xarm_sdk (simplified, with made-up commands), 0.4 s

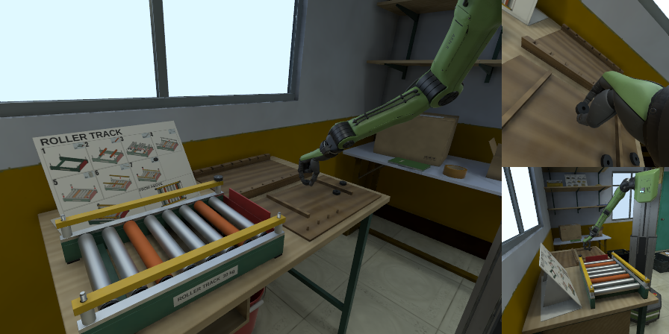R 300 -505 76, 0 -3 -100, 65 -76 2, 12, tips 15 29 124, 15 67 126, 7 45 63, -10 42 56. Base. Camera 501 394 445, 1 -94 -34, -100 -2 4
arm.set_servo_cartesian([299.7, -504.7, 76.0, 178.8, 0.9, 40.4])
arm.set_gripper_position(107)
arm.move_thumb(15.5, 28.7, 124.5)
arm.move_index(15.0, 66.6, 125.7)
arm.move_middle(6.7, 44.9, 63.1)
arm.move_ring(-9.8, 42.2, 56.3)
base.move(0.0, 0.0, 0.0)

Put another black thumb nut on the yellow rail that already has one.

arm.set_servo_cartesian([347.8, -520.5, 123.4, 176.7, 1.0, 24.0])
arm.set_gripper_position(0)
arm.move_thumb(16.2, 43.5, 120.6)
arm.move_index(17.1, 52.1, 121.8)
arm.move_middle(6.7, 45.0, 63.1)
arm.move_ring(-9.7, 41.4, 56.8)
base.move(-0.1, 0.0, 0.0)
